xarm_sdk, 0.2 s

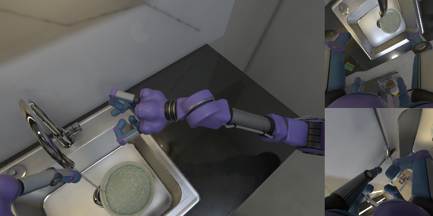R 701 -360 1001, 91 -4 -42, 4 100 0, 14, tips 0 1 178, 34 0 132, 0 34 132, -34 0 132. L 736 -32 1161, 0 0 -100, -46 -89 0, 195, tips 0 110 179, 110 0 179, 0 -110 179, -110 0 179. Camera 512 -62 1565, 8 -52 -85, -99 -17 1
right.set_servo_cartesian([700.8, -359.6, 1001.3, -180.0, 65.2, 177.6])
right.set_gripper_position(61)
right.move_thumb(0.0, 0.5, 178.5)
right.move_index(34.2, 0.4, 132.1)
right.move_middle(-0.2, 34.1, 132.1)
right.move_ring(-33.8, 0.1, 132.2)
left.set_servo_cartesian([736.2, -31.5, 1161.3, 179.9, 0.0, -27.4])
left.set_gripper_position(850)
left.move_thumb(0.0, 109.8, 178.8)
left.move_index(109.9, 0.0, 178.8)
left.move_middle(0.0, -109.9, 178.8)
left.move_ring(-109.9, 0.0, 178.8)

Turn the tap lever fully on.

right.set_servo_cartesian([669.6, -358.2, 1011.3, -180.2, 65.1, 177.6])
right.set_gripper_position(60)
right.move_thumb(0.0, 0.3, 178.6)
right.move_index(34.0, 0.4, 132.9)
right.move_middle(-0.2, 34.2, 132.0)
right.move_ring(-34.0, 0.0, 132.1)
left.set_servo_cartesian([736.3, -31.5, 1161.2, 180.0, 0.0, -27.4])
